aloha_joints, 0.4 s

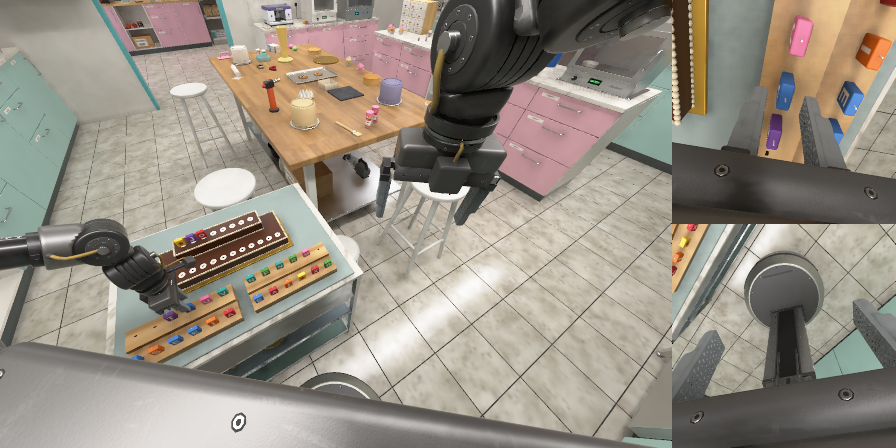R joints 156 8 -127 122 -34 43 -156, 378 -86 498, 0 0 -100, 0 -100 0, 110. L joints 76 79 -112 119 -59 -19 73, 308 484 105, 0 0 -100, -79 -62 0, 29. Torso joints 859. Camera 127 11 750, 64 9 -77, 13 -99 0
[1.329, 1.382, -1.950, 2.077, -1.034, -0.323, 1.277, 0.26, 2.718, 0.148, -2.212, 2.136, -0.599, 0.758, -2.715, 1.00, 0.859]

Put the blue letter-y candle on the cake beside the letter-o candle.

[1.272, 1.355, -1.966, 2.031, -0.959, -0.341, 1.242, 0.26, 2.717, 0.147, -2.213, 2.135, -0.599, 0.758, -2.716, 1.00, 0.859]
